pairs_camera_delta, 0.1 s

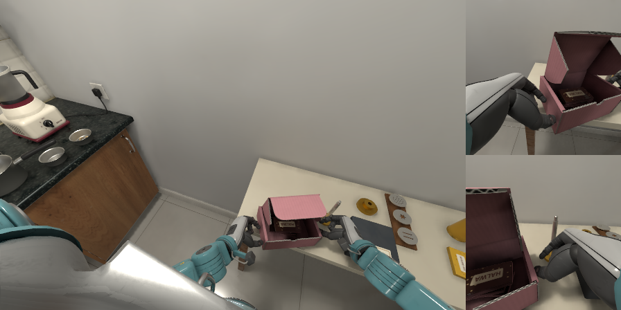R 294 238 616, -49 25 83, 62 -57 54, 8, tips 13 32 124, 16 67 126, 7 44 74. L 84 258 602, 70 45 55, 7 73 -68, 20, tips 14 -22 124, 15 -71 125, 6 -43 74. Base. Camera 1469, 0 -69 -73

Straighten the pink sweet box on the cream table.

R: position x=-4 y=-2 z=+3 rotation rx=+0.0 ry=+2.7 rz=+3.6 grip=+6 thumb thumb_x=+4 thumb_y=-6 thumb_z=+2 index index_x=+0 index_y=+0 index_z=+0 middle middle_x=+0 middle_y=+0 middle_z=-1 | L: position x=+1 y=-15 z=+14 rotation rx=+0.0 ry=+3.6 rz=+3.4 grip=-1 thumb thumb_x=+1 thumb_y=+0 thumb_z=+0 index index_x=+0 index_y=+0 index_z=+0 middle middle_x=+0 middle_y=+0 middle_z=+0 | base forward=+0 left=+0 turn_left=+0.0
